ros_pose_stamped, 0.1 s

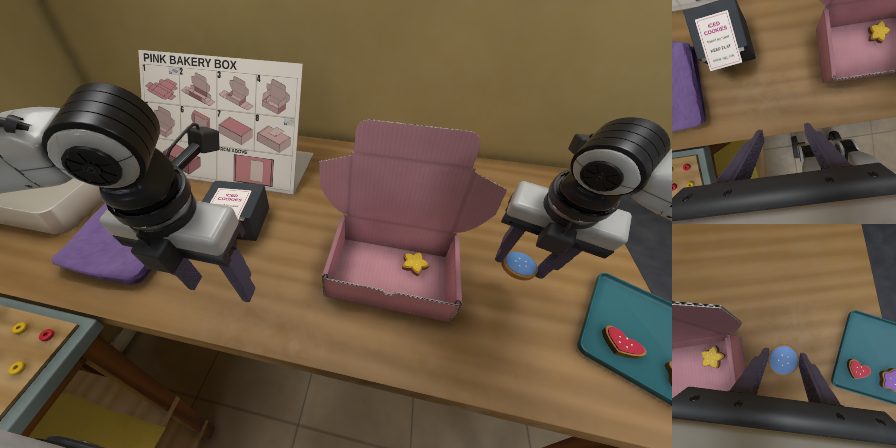R 537 -216 943, 24 -8 -97, -30 -96 0, 55. L 348 238 991, 13 0 -99, 0 -100 0, 75. Base. Head 13 46. Camera 148 19 1375, 67 16 -72, 23 -97 0
right_pose: {position: {x: 0.5374, y: -0.2155, z: 0.9428}, orientation: {x: 0.981, y: -0.149, z: 0.127, w: 0.019}}
right_gripper: {position: 0.0550}
left_pose: {position: {x: 0.3482, y: 0.2382, z: 0.9915}, orientation: {x: 0.998, y: 0.001, z: 0.065, w: 0.001}}
left_gripper: {position: 0.0746}
base: {forward: 0.0000, left: 0.0000, turn_left: 0.000}
head: {pan: 0.236, tilt: 0.808}

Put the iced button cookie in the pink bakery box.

right_pose: {position: {x: 0.5420, y: -0.1549, z: 0.9451}, orientation: {x: 0.985, y: -0.114, z: 0.130, w: 0.015}}
right_gripper: {position: 0.0525}
left_pose: {position: {x: 0.3485, y: 0.2383, z: 0.9913}, orientation: {x: 0.998, y: 0.001, z: 0.065, w: 0.001}}
base: {forward: -0.0001, left: 0.0000, turn_left: 0.000}
head: {pan: 0.237, tilt: 0.808}
